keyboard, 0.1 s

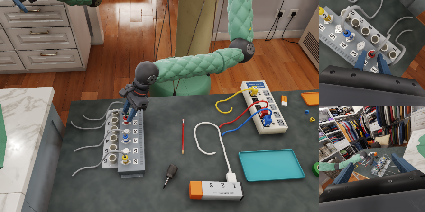R -435 434 857, 68 11 -73, -74 13 -66, 110. L -123 778 597, -40 88 -25, -53 0 85, 33. Camera 855, 1 77 64, 100 -1 0

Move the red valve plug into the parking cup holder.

-
